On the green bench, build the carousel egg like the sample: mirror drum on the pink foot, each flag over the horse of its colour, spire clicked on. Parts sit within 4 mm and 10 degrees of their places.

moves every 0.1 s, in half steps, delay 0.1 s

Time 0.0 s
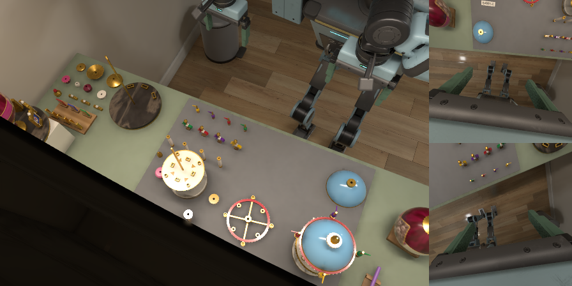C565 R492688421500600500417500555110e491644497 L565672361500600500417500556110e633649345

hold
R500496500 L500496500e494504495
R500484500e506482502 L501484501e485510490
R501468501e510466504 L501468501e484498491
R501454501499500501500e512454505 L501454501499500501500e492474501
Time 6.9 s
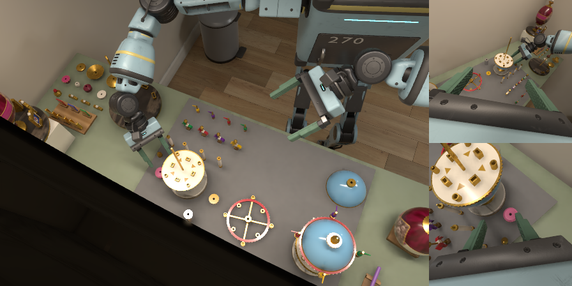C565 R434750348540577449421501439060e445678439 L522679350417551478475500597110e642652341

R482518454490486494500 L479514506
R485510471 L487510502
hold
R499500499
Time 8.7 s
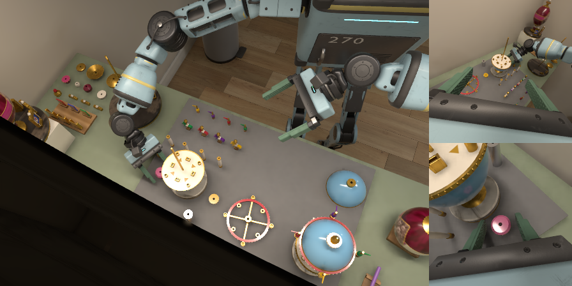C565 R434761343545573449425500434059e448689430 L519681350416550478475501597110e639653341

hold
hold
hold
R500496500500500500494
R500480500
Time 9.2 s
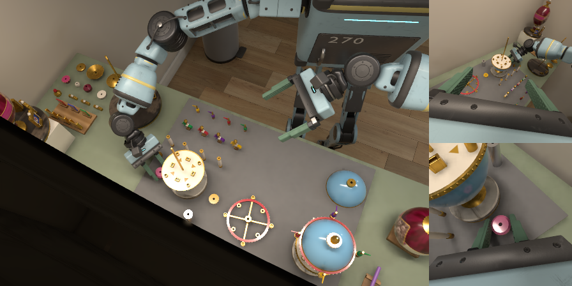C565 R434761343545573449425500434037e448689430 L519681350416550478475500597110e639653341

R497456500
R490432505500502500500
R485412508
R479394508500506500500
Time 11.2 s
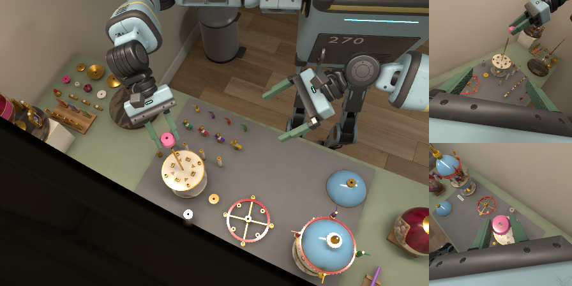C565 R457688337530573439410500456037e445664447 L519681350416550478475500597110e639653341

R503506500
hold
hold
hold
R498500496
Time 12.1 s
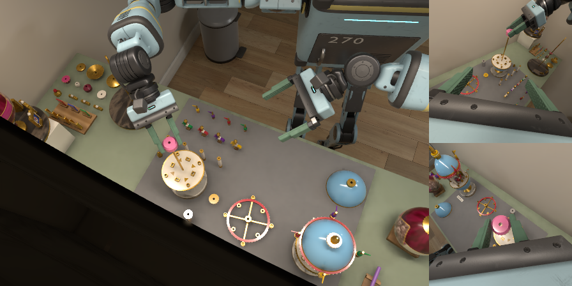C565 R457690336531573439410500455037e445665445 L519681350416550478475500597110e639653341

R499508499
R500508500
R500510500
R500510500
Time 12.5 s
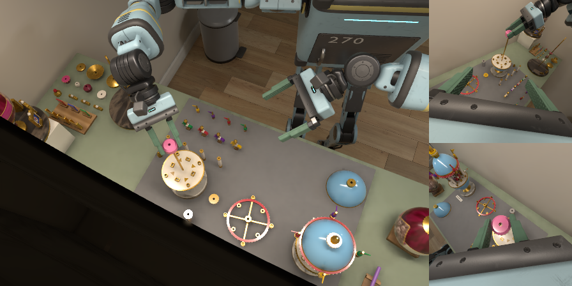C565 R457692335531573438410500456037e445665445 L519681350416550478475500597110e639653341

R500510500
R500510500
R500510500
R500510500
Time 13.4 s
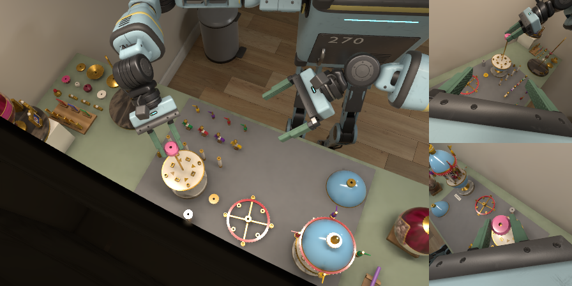C565 R457695335531573439410500456037e445665446 L519681350416550478475500597110e639653341

R500542500
R500560500
R499566499499500501500
R499572499
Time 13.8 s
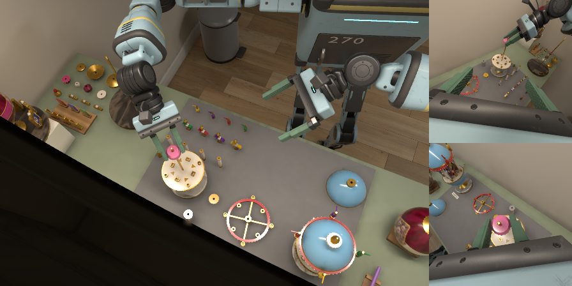C565 R457703335531573438410500455037e445665446 L519681350416550478475501597110e639653341

R499572499
R499572499
R499570499
R499564499
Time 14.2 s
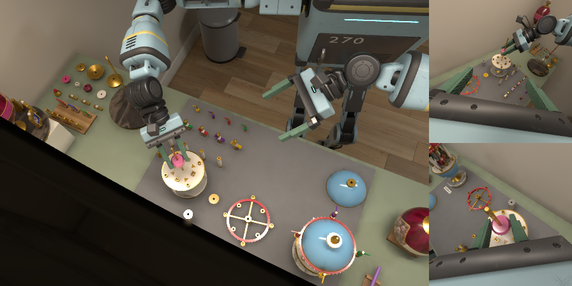C565 R457721335530572438410500455037e445667445 L519681351416550478475501597110e639653341

R499556499
R497544497
R497532497
R499518499
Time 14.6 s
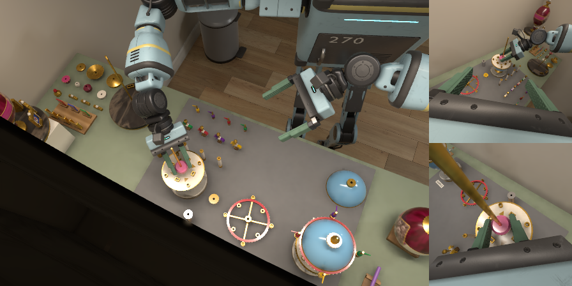C565 R457731335531572438411500455037e445670444 L519681351416550478475501597110e639653341

hold
hold
R500500500
hold
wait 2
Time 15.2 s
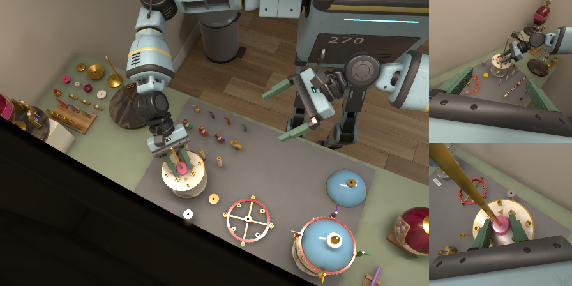C565 R457733335530572438410500456037e445671443 L519681350416550478475500597110e639653341

R500500500500500500510
hold
hold
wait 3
R496480504
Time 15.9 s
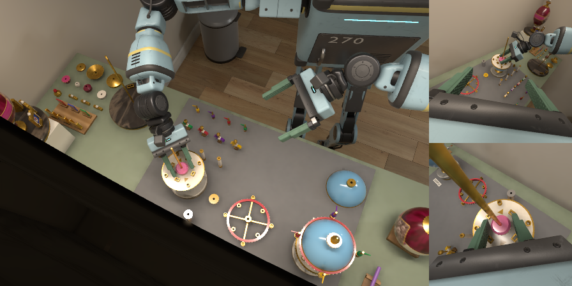C565 R457733335530572438410500456047e445670443 L519681350416550478475500597110e639653341

R492458512
R491432516
R493416517501500499500
R494394513
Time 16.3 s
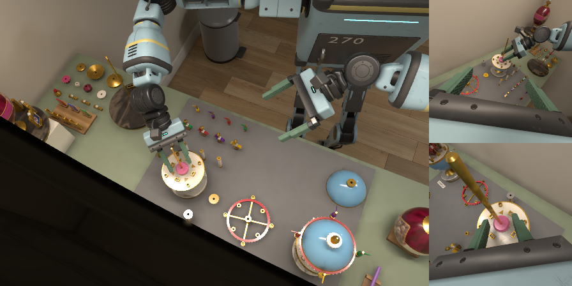C565 R455722338530572438410500456047e445663448 L519681350416550478475501597110e639653341

R498382506
R501378493
R506384478
R512406444500506500500
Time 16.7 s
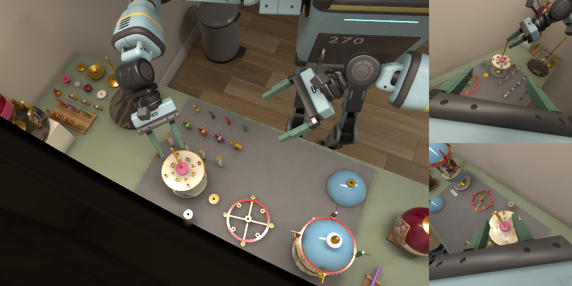C565 R455700339530573438410500456047e446660449 L519681351416550478475501597110e639653341

R515432414500518500500e499594384
R512468401501542499500e509572385
R510494404501562501500
R508520419500574500500
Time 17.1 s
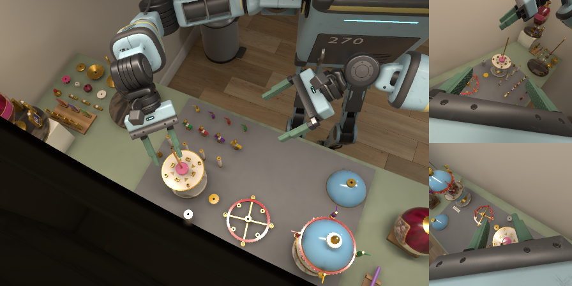C565 R457685323521573435405501470047e446676430 L518681350416550478475500597110e639654341

R504538432500576500500
R500558446499576501500
R498570460499574501500
R496578478499574501500
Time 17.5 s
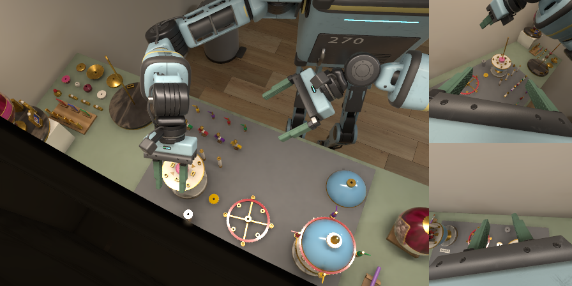C565 R458691308484573434403500524047e450683413 L519681351416550478475501597110e639653341

R493578486501574501500
R494582495501576501500
R494582500500576500500
R493582507500574500500
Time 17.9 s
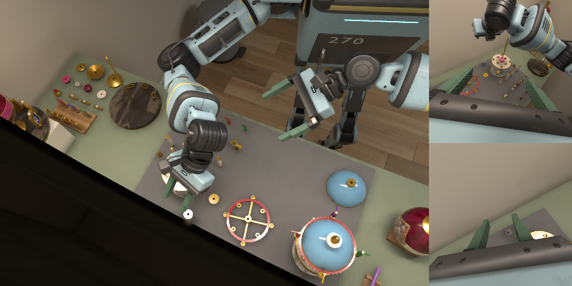C565 R457708304451573453431500572047e459692399 L519681351416550478475501597110e639653341

R495582512501574501500e556530446
R497582513501574501500
R499580513499572501500
R501582511500564500500
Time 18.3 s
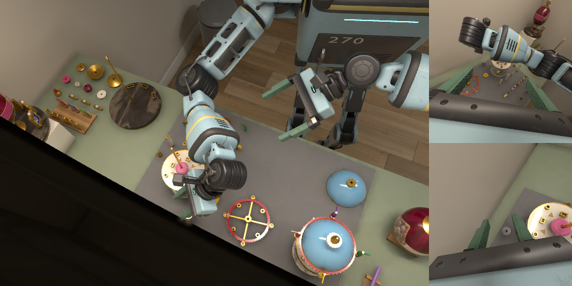C565 R456726306433573486479500598047e471699387 L519681351416550478475501597110e639653341

R502576510500552500500
R502562507500532500500
R502546504500514500500
R499524501
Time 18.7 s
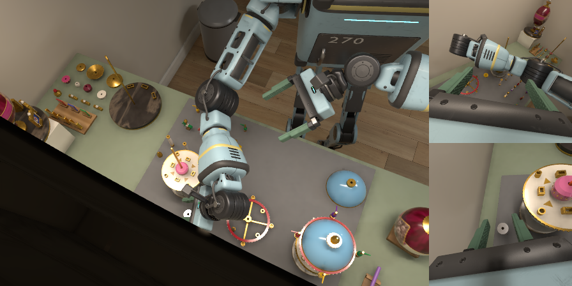C565 R456742308433573512518500598047e484703378 L519681350416550478475500597110e639653341

R500508500
hold
hold
R499514499
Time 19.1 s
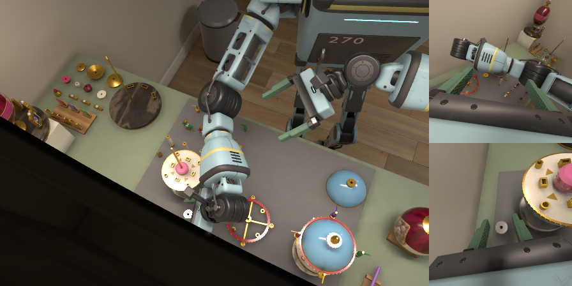C565 R456745308433573513520500598047e485704378 L519681350416550478475501597110e639653341

R498526496
R501536496
R501536499
R500532500
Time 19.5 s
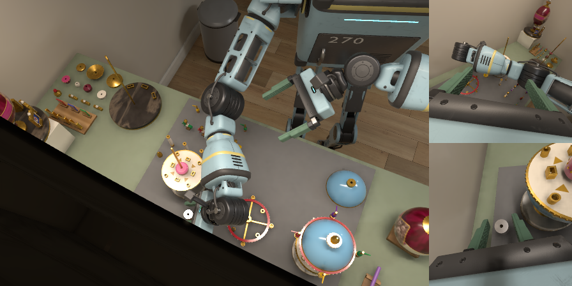C565 R456751308433573513520500598047e487705377 L519681350416550478475500597110e639653341

R499522499
R500512500
hold
hold
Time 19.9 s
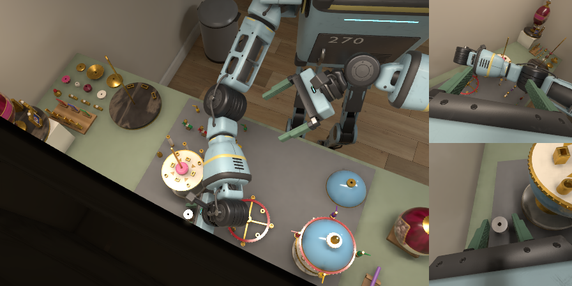C565 R456755308433573513519500598047e489707377 L519681350416550478475500597110e639653341

hold
R500500500500500500473
hold
hold
hold
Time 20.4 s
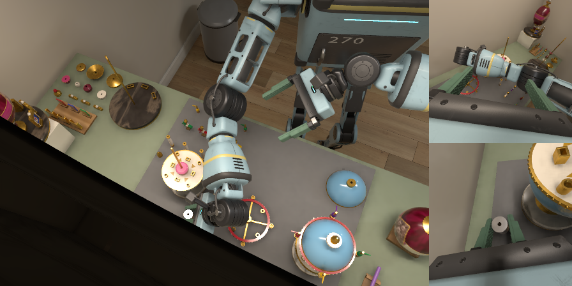C565 R456755308433573513519500598028e489707377 L519681350416550478475500597110e639653341

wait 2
R500490500500500500491
R500470500
R500446503500494500500e468484512
R498426509500486500500
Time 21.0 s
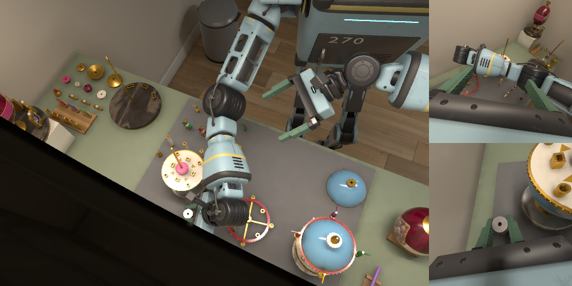C565 R456752308433573513519500598027e488706377 L519681350416550478475500597110e639653341

R495408514500476500500
R495392517500464500500
R497384519500456500500
R497382519500452500500e434458548
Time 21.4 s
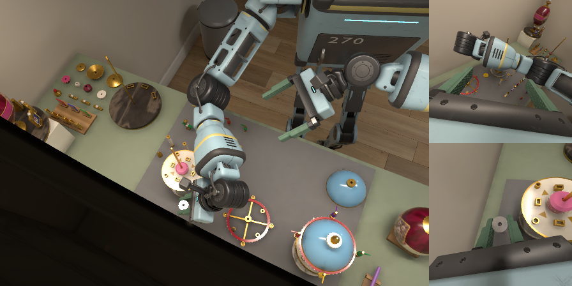C565 R455730311432573497497500600027e472701387 L519681350416550479475500597110e639653341

R498382520500452500500e438452546
R497382521500452500500e446450546
R499382526501452499500
R499382528501452499500
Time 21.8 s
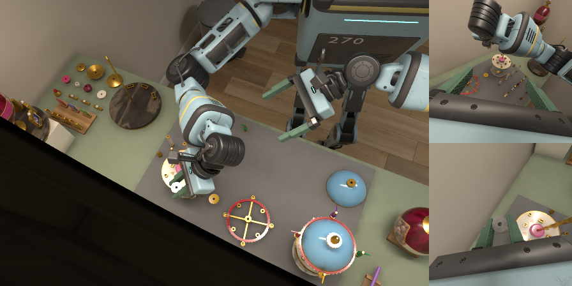C565 R455708315436573476466501594027e462693395 L519681350416550479475500597110e639653341

R499392537500452500500
R497400548500454500500
R497428561500462500500
R494470570500472500500e462468592
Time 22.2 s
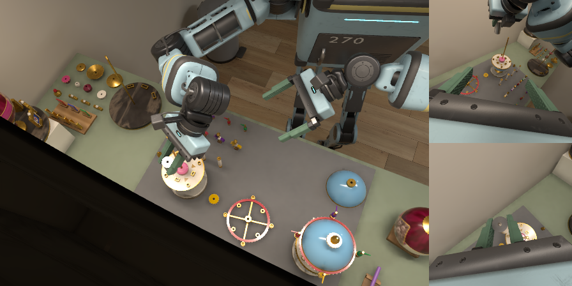C565 R455684323448573456435500576027e453683406 L519681350416550479475500597110e639653341

R495506557500484500500
R497524537
R500526516500498500500
hold
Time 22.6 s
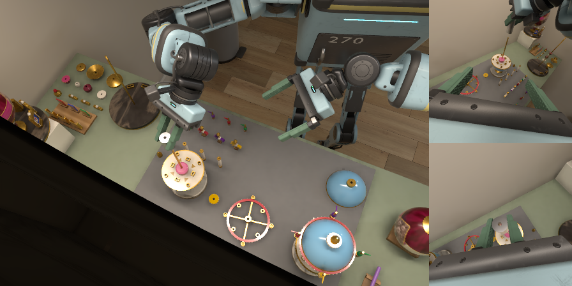C565 R454682335455573449425500566027e447679423 L518681351416550478475501597110e639653341

R500502500
hold
hold
R500502500501500499500
R499504499
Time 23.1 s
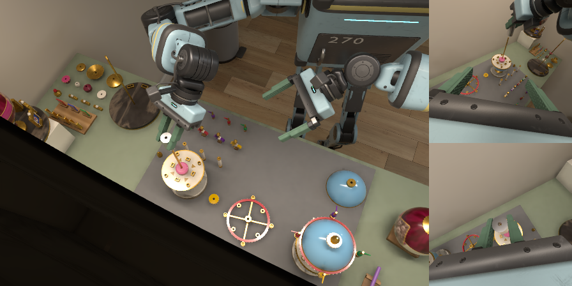C565 R454684336455573448425500566027e447678425 L519681350416550478475501597110e639653341

R499506499
R500510500
R500510500
R500510500
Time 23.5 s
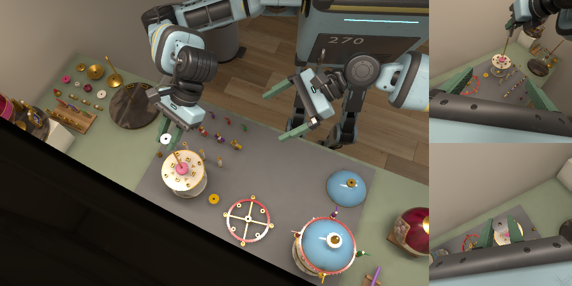C565 R454685335455573449425500566027e447678425 L519681350416550478475500597110e639653341

R500508500
R500508500
R500510500
R500510500
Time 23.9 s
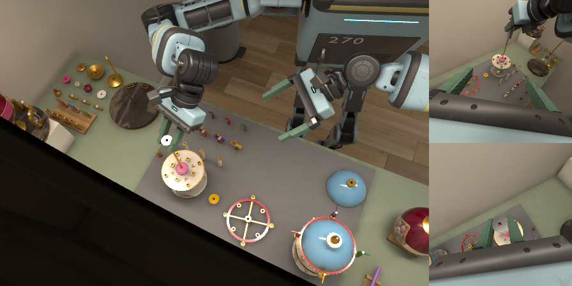C565 R454687335456573449425500566027e446679426 L519681350416550478475500597110e639653341

R500508500
R500508500
R500508500
hold
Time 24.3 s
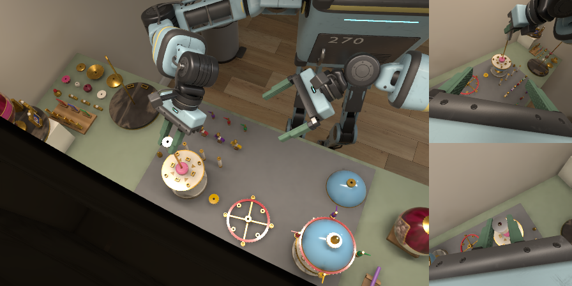C565 R454689335456573449425500566027e446679427 L519681350416550478475500597110e639653341

hold
hold
R500522500
R500548500
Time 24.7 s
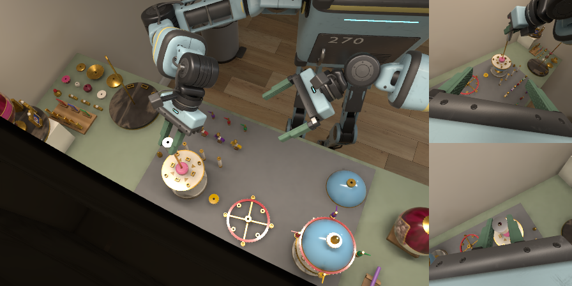C565 R454692335456574449425500566027e446679428 L519681350416550478475501597110e639653341

R500564500
R500570500
R499576499
R497576500
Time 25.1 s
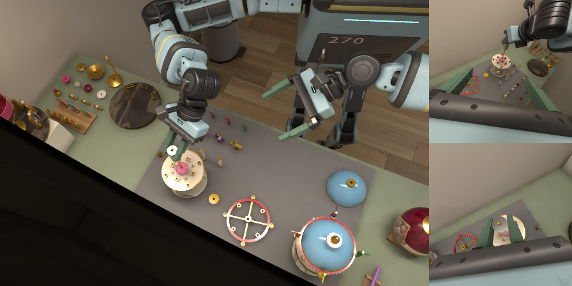C565 R454705335456574449425500566027e446680431 L519681350416550478475500597110e639653341

R497570500
R499562499
R499550499
R497536500
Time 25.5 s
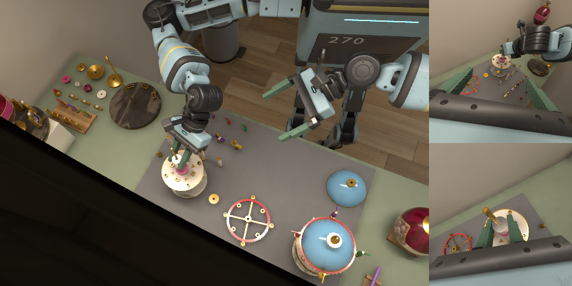C565 R454719335456574449424500566027e446682434 L519681350416550478475500597110e639653341

R497518500
hold
hold
R499500499501500501510
R499500499501500501508
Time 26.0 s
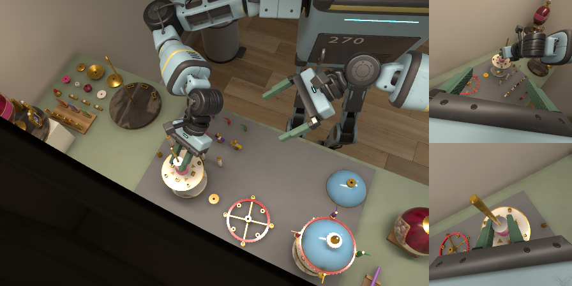C565 R454723336456574449424501565027e446683434 L519681350416550478475501597110e639653341

hold
hold
hold
hold
R505478507
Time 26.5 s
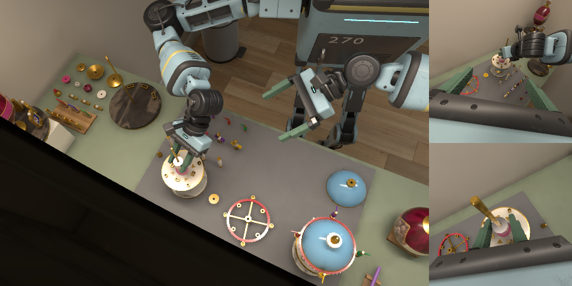C565 R454723335455574449424500566035e446683434 L519681350416550478475500597110e639653341

R512458516
R531454538504498496500
R549468559509496490500
R563504580518494486500
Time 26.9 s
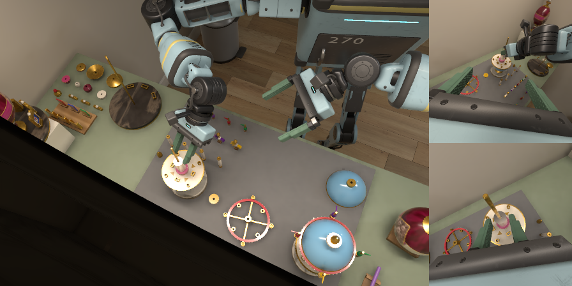C565 R460714343459577451423500564035e445676438 L519681350416550479475500597110e639653341

R572542593524490482500
R571570595526490480500
R565584587526490480500
R552586570524490482500
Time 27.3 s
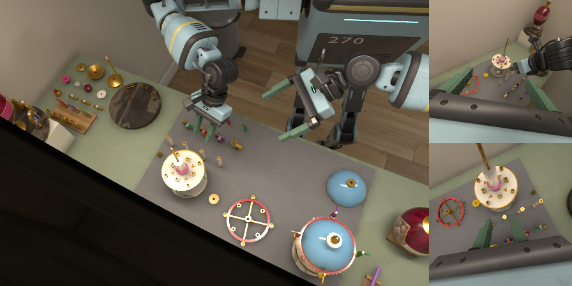C565 R473725361471587461420500559035e445668444 L519681351416550479475500597110e639653341

R539580553520492486500
R525564535512496492500
R516548522507498495500
R508526509
